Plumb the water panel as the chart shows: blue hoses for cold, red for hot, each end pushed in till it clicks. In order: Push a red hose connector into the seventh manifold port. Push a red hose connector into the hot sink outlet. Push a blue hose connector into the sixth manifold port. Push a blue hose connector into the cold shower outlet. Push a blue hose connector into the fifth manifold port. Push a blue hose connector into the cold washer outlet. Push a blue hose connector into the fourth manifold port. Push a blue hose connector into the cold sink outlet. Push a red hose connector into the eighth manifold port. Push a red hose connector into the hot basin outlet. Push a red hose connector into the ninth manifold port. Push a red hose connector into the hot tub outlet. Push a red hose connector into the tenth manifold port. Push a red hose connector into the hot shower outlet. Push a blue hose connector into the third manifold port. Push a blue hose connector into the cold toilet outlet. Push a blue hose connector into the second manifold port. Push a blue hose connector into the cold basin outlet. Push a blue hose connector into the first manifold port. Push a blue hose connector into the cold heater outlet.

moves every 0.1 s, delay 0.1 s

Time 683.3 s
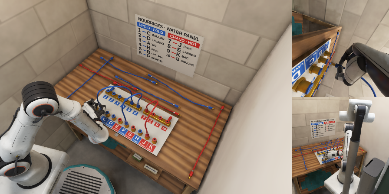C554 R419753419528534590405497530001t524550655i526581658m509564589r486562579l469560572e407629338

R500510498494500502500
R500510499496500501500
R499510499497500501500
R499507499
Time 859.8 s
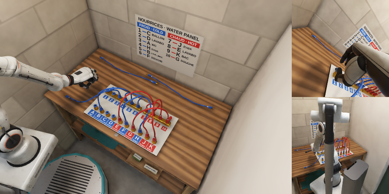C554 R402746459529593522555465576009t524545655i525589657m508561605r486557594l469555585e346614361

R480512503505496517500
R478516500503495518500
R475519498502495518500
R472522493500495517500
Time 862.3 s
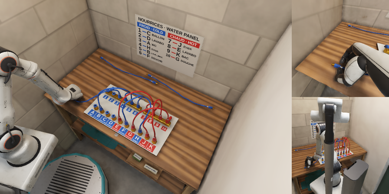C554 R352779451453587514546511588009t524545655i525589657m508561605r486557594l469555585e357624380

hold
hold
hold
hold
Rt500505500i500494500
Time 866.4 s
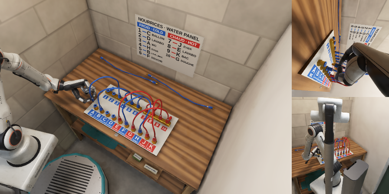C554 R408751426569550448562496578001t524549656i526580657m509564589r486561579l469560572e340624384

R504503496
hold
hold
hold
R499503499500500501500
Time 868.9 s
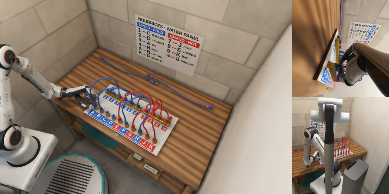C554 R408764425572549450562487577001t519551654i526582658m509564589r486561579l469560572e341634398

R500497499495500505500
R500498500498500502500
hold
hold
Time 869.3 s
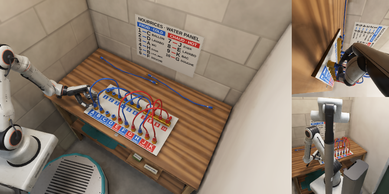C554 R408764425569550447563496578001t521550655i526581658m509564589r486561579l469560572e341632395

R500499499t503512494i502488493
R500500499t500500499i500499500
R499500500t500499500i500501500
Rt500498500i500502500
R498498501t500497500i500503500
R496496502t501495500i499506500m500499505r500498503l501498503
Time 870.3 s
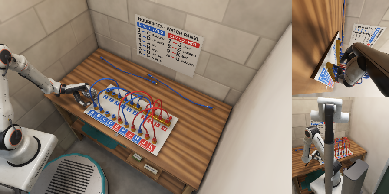C554 R405761428569551449562495578009t523545655i525589657m509562598r486558585l469557578e340630393

R493500534516490512500l500500502
R496502541521488514500m500500503r500500503l500500502
R498502545524489516500r500500503l501500502
R499500547525491517500l501500502
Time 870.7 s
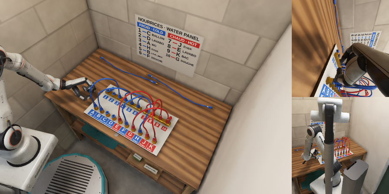C554 R402762445565571472551486585009t524545655i525589657m509562604r486558592l469556582e341625386

R501498547525493518500
R503498548526495519500l500499501
R505498546524497520500
R507499545522497521500
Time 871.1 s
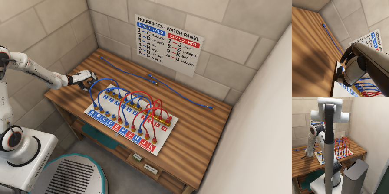C554 R400763468545589506549470582009t524545655i525589657m509562605r486558594l470556584e347625384

R509499543520498521500
R510500540517499521500
R511500539514499521500
R512500538512498519500
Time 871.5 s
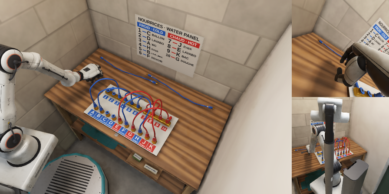C554 R402763490515593532557465574009t524545655i525589657m509562605r486558594l469555585e356629388

R512500537510498517500
R510500537508498516500
R509499538507497514500
R508499538506497513500
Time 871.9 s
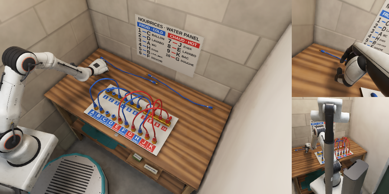C554 R404764508490589544564472572009t524545655i525589657m509562605r486558594l469555585e364638394

R505499536505497511500
R504499537503497510500
R503501536502497508500
R503502536501497507500
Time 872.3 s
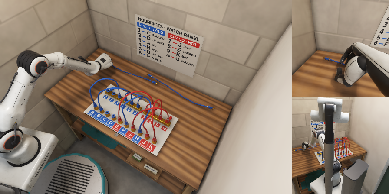C554 R405764525472584547564480574009t524545655i525589657m509562605r486558594l469555585e370649401

R503504534501498506500
R504505532500500505500
R504509529499501503500
R503510526499502502500
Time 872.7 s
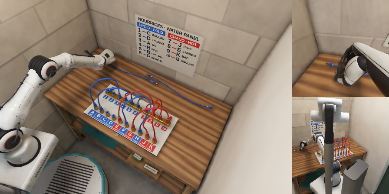C554 R405766540462581545562487577009t524545655i525589657m509562605r486558594l469555585e373662407

R501511520
R499510515500502500500
R497508509
R497505505501501500500
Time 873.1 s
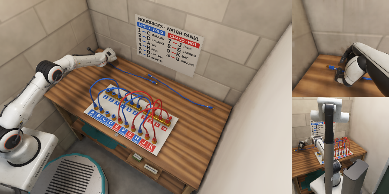C554 R406771549461581543564490576009t524545655i525589657m509562605r486558594l469555585e373674412

R498502502
hold
hold
hold
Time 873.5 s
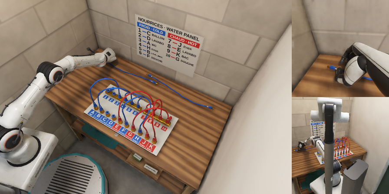C554 R405772550461581544564490576009t524545655i525589657m509562605r486558594l469555585e373676413

R497501501
R495504503500501500500
R491508506
R489510509
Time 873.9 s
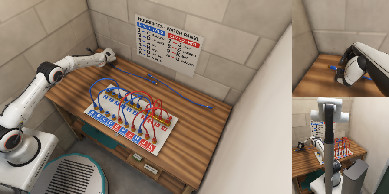C554 R404773551461581544565490576009t524545655i525589657m509562605r486558594l469555585e372677414

R490511508501501500500
R492511506
R495508503
R497505502
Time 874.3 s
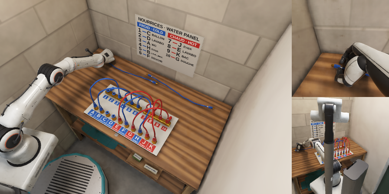C554 R400778555461580545565490575009t524545655i525589657m509562605r486558594l469555585e370682416

hold
hold
hold
R500499498t500505500i500495500
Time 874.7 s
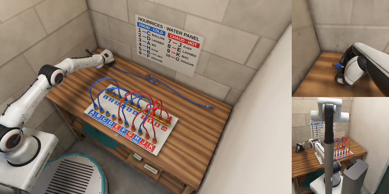C554 R399780556461580545565489575009t524545655i525589657m509562605r486558594l469555585e370684416

R500499498500499501500
R501499498i500495500
Rt500502500i501494500
Rt500502500
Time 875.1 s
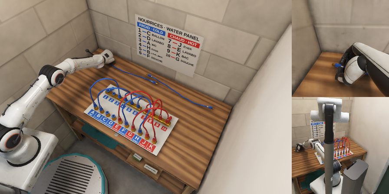C554 R399780555460580545565490575002t524549655i525584657m509562605r486558594l469555585e370685416

Rt500503500i501494500
Rt501502498i501495497
Rt501511494i502487492m500500496r500500496l501501497
Rt503520489i504480487l501501496
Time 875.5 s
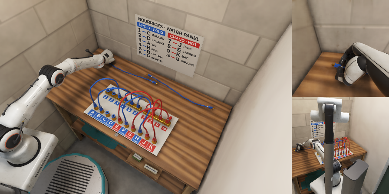C554 R399780555460580545565490575001t525549655i526581657m509562605r486558594l469555585e370685416

Rt503524487i505479486m500500495r500500496
R499498499t503523488i505479487m500500495r500500496l501501496
R499496499t501519491i504482490r500500496
R499491498t500514494i503486493m500500496r500501496l501501497
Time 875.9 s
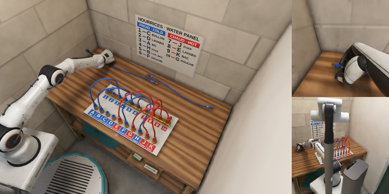C554 R399780555460580545565490575000t526550655i526581658m509562598r486558588l470557579e370685416

R499482497501497498500t499511495i501488493m500500496r500501496l500501497
R498473496502494497500t501512494i498488493m500500496r499501496l500501497
R495462496504490496500t503514493i501486492m500500496r499501496l500501497
R491454496506487495500t504517491i503484490m500501496r499501496l500501497
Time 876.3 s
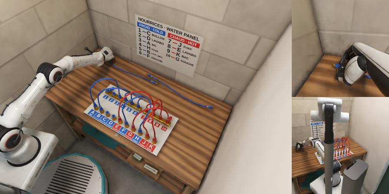C554 R398771555460580545560486579000t523550655i526580658m509562593r486558583l470558575e371679415

R488446497509485495500t504519490i503482489l500501498
R485443498511486497500t505521488i503480487m500502498r500502498
R484441501513490498500t503523487i500479485
R485440503514493499500t504523487i499478485r500502499
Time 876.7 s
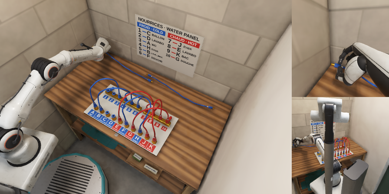C554 R393748555457576548542470585000t523551655i529580658m509564589r486560580l469560573e371667411

R487440504514496499500
R489440504514498500500t506525486
R491439504514500500500
R495438502514502500500
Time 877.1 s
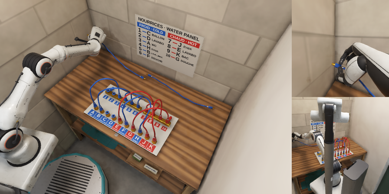C554 R388721557456566561538452579001t523550655i528580658m509564589r486561579l469560572e368656407

R497439500513505500500
R499440499513506500500
R500439496512508500500
R503441492511510500500
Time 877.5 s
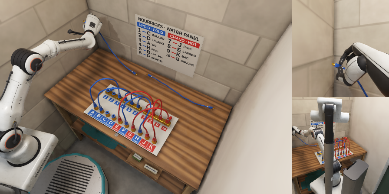C554 R387694558462552576544437564001t523550655i528580658m509564589r486561579l469560572e364645401

R504441486509512500500
R505447481507514500500
R504455475504516499500
R503471469499517499500
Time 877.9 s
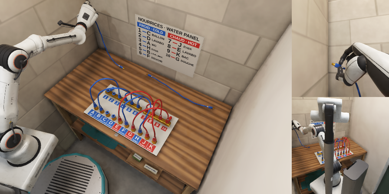C554 R391669552479542588554430546001t523550655i528580658m509564589r486561579l469560572e357633391

R500491465494515498500
R497510463490513496500t507525486i503478486
R495528462486511494500
R494539464484508493500
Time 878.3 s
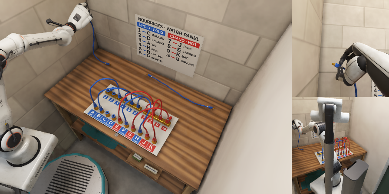C554 R392668536501551586561431540001t523550655i526580658m509564589r486561579l469560572e348621377

R493546466483505492500
R494549468482503491500
R495552468482502490500
R496551468482501489500
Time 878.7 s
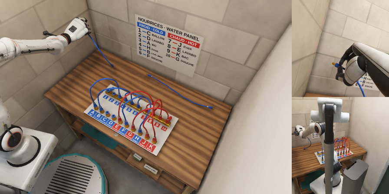C554 R391689521515569571555434551001t523550655i526580658m509564589r486561579l469560572e344617370

R497551467482500488500
R498551466481499487500
R501550465481498487500
R503549464481498486500
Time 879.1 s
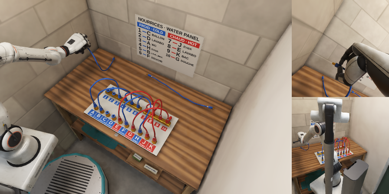C554 R391712506530580552543440568001t523550655i526580658m509564589r486561579l469560572e343616369

R505548462480497484500t507523487i504480487
R506546462480497484500
R509545460479496483500
R511542459478495481500
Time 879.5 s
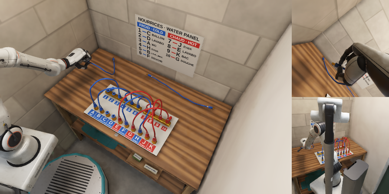C554 R395733489548582530526454585001t524550655i527580658m509564589r486561579l469560572e343617371

R516538458477495479500t507524487i503479486
R521534458476495479500t507525486i503478485
R528527461476496479500
R535520464478498480500
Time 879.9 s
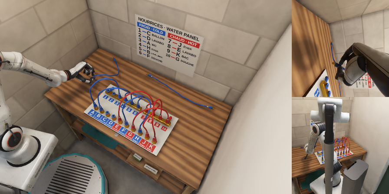C554 R405749469572569509507480598001t524550655i526580658m509564589r486561579l469560572e345620376

R542509471483503485500
R546499476488508490500
R545493481494512496500
R542493485500514501500
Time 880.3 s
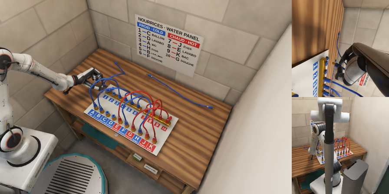C554 R424751457584553490511502599001t524550655i526580658m509564589r486561579l469560572e351623381

R531496490503512503500
R522499493504510503500
R512502496
R506503498502502500500
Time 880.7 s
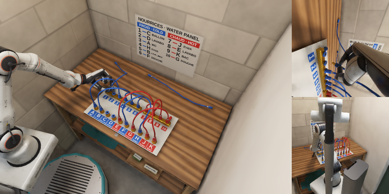C554 R437751452579557478527500596001t524550655i526580658m509564589r486561579l469560572e355624381

R502502499
hold
hold
hold
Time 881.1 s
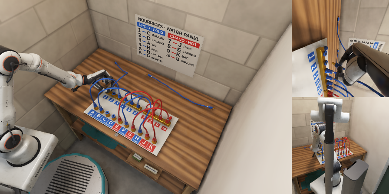C554 R438752452579557478528499596001t524550655i526580658m509564589r486561579l469560572e357625382

hold
R499500500499500498500
R498502500497500496500
R498505500495500492500
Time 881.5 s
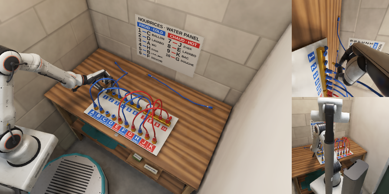C554 R437752452580555477528499596001t524550655i526580658m509564589r486561579l469560572e357626382

R497507500493500489500
R496508500492500488500
R497507500492500488500
R498505500494500491500
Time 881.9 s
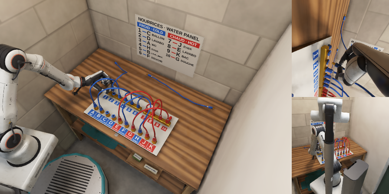C554 R437755452588540472528505596001t524550655i526580658m509564589r486561579l469560572e356631390

R498503500496500494500
R499501499
R500500499499500499500
hold
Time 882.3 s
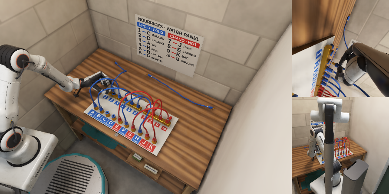C554 R436756452590531471528508596001t524550655i526580658m509564589r486561579l469560572e356636395

hold
R500500499500500501500
R500502499500500502500
R500504498500500503500
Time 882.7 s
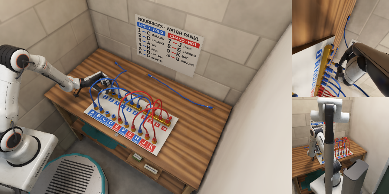C554 R436756452590532470528508596001t524550655i526580658m509564589r486561579l469560572e356636395

R500505498499500504500
R500505498
R500505499
R500505499
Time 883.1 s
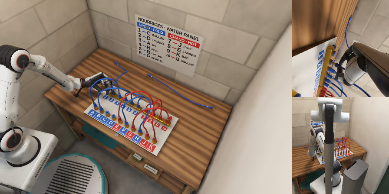C554 R436759452589535470528511595001t524550655i526580658m509564589r486561579l469560572e356635395

R500503499
hold
hold
hold
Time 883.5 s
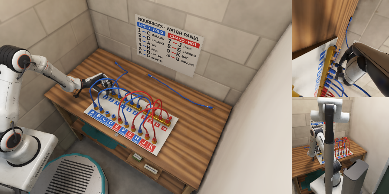C554 R437760452589535470528510595001t524550655i526580658m509564589r486561579l469560572e357636396

hold
R500503498502500500500
R500506498504500500500
R499509497506500499500
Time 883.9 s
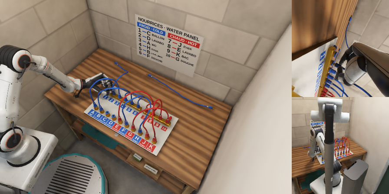C554 R437760452589536471528508596001t524550655i526580658m509564589r486561579l469560572e357637396

R500510498508500497500
R500512497507500498500
R500514497504500499500t505524487i505477485
R500513496
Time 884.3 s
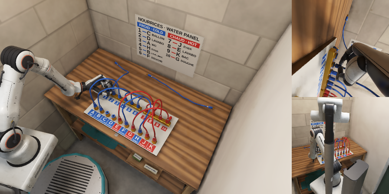C554 R437762452590536475528498596001t521550655i526580658m509564589r486561579l469560572e358640399

R500508497498501501500
R499502497494501502500
R499498498491500503500
R499497498
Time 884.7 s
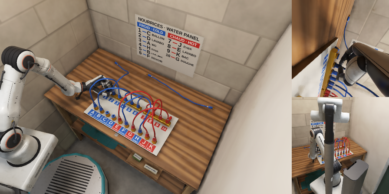C554 R437763452589536473528502596001t521550655i526580658m509564589r486561579l469560572e358640399

R499497498498500501500
hold
hold
hold
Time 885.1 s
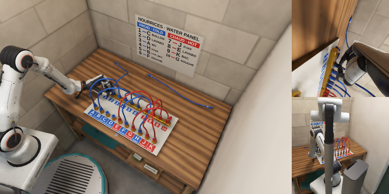C554 R437763452589536471528507596001t522550656i526580658m509564589r486561579l469560572e358639398

R500499498t503515492i503486491
Rt500503499i500497499
Rt500499500i500501500
R499499499t500498500i500502500
R497498500t500497500i500503500
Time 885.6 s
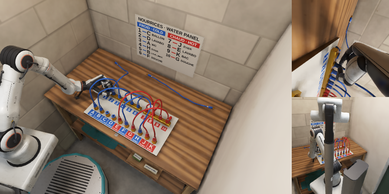C554 R437763452589536471528506596001t522550656i526580658m509564589r486561579l469560572e358639398

R494495501t500496500i499504500m500499502r500499501l500499501
R490492504501499501500t501494499i499507499m500499507r500498506l501497504
R486490508504498503500t502497499m500497511r500498505l501496506
R483492515509497506500i500503499m500498511r500498509l501498507
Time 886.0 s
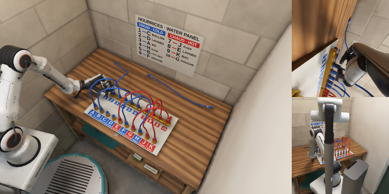C554 R434761453589537472528506596008t522545655i525586658m509563592r486560581l469558574e356637397

R482494523514495510500t502501500m500500508
R483496533519493515500t501501500m500500503r500499506l501500502
R485498542524492520500m499500503l500500502
R489498547525492523500r500500503l500500503
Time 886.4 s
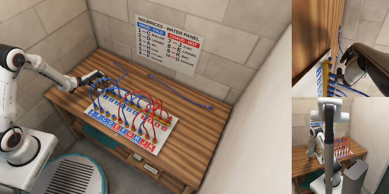C554 R426760464584553487521491597010t524544655i525589657m509562603r486557591l470556581e354633393

R492497549525493525500
R496495548524495527500l501500502
R499496545521496528500m500501500
R502496540518497528500
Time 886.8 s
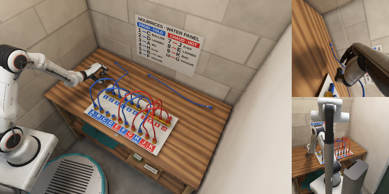C554 R420761487559579517521464591009t524544655i525589657m508561605r486557594l470556584e358633391

R504498534515499528500
R506498531512500527500
R508500526509501524500
R510499523507501521500
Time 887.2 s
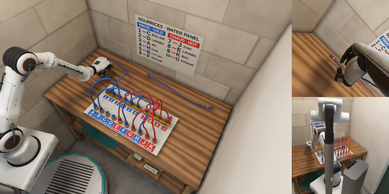C554 R419761505523591535536458583010t524544655i525589657m509562605r486557594l470556584e365637393

R511500521506501519500
R511500519504502517500
R513501518503502515500
R514500518502502513500
